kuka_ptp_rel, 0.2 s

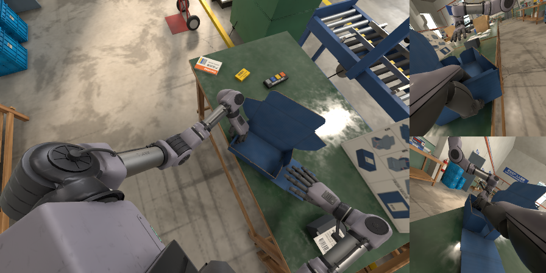R joints 22 16 84 75 -98 -72, 497 -199 899, -3 37 -93, 9 93 36, 28, tips 55 104 74, 30 140 101, 5 153 102, -20 145 97, -45 124 83. L joints 28 1 70 49 -104 -68, 494 139 845, -27 -16 -95, -14 98 -13, 3, tips 15 -39 123, 21 -57 125, 5 -57 125, -12 -58 120, -30 -57 109. Torso joints 510. Base. Camera 198 41 1597, 25 27 -93, 73 -68 0

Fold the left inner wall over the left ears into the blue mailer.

R: PTP_REL {A1 0.08, A2 -0.01, A3 -0.08, A4 -0.02, A5 -0.01, A6 -0.03}
R: GRIP(28.1)
L: PTP_REL {A1 1.96, A2 -0.33, A3 -4.52, A4 -0.85, A5 -0.11, A6 -0.32}
L: GRIP(0.0)
L: SET_thumb({thumb_x -2.5, thumb_y 9.2, thumb_z 7.0})
L: SET_index({index_x 1.0, index_y -6.8, index_z 3.3})
L: SET_middle({middle_x 0.0, middle_y -3.1, middle_z 1.1})
L: SET_little({little_x 0.3, little_y 1.2, little_z 0.1})
